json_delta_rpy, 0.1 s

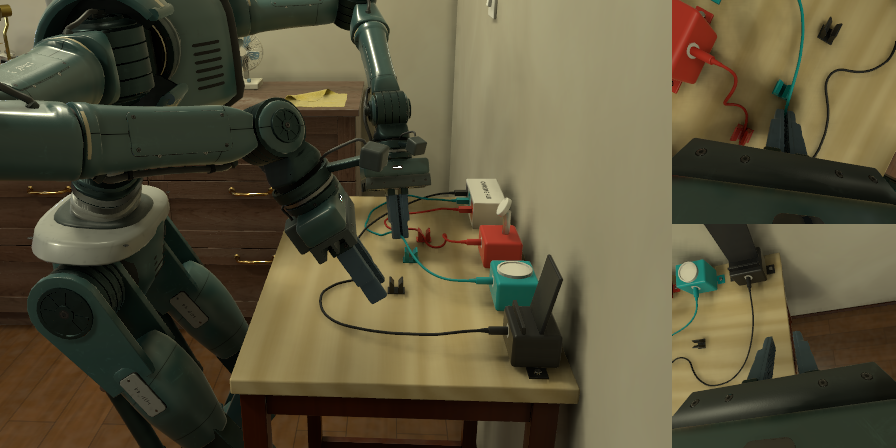R 363 -350 134, 52 3 -85, 5 -100 0, 26. L 410 35 35, 9 -41 -91, -98 -22 0, 3. Base. Camera 359 -1059 496, -5 92 -38, 100 4 -2

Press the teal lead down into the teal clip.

{"left": {"position": {"x": 3.4, "y": -1.0, "z": 1.7}, "rotation": {"roll": 2.2, "pitch": 0.5, "yaw": -2.0}, "grip": 0.00}}
